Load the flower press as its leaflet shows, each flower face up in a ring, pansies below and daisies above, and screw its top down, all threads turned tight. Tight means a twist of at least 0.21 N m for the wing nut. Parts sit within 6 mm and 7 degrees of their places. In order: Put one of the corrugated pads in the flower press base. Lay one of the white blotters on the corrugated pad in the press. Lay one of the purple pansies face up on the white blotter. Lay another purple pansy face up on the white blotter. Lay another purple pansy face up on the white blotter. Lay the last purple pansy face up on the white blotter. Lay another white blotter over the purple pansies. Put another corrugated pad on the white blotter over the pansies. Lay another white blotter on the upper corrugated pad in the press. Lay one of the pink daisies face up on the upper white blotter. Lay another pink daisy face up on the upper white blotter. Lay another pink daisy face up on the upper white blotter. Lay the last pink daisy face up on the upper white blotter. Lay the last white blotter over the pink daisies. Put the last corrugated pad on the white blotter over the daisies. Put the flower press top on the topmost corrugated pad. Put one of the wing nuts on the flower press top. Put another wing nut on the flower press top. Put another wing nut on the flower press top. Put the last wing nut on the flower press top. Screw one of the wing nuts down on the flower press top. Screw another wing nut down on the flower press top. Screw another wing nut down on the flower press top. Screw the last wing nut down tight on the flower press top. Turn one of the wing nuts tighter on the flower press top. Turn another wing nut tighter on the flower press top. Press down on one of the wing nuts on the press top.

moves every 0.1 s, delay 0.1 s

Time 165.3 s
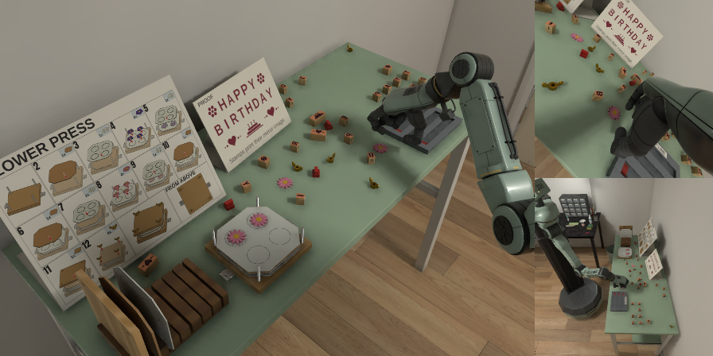C544 R578698487501600506413498549026t522525629i522588631m508552589r487549580e623682400

R499500499
hold
hold
R499500500
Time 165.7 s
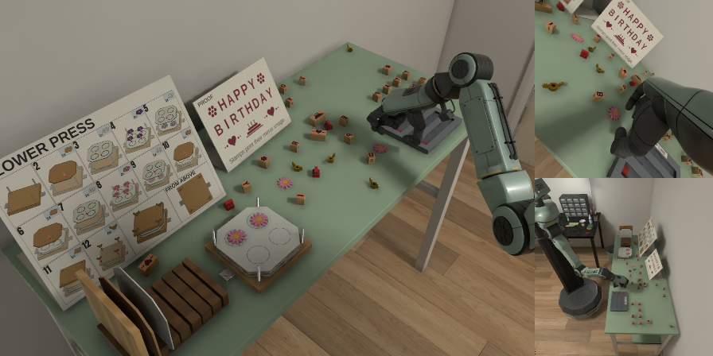C544 R578698487501600506413498549026t522525629i522588631m508552589r487549580e623682400

hold
R500500500
R496502501500501500500
R488507503500502500500
R483513504500503500500
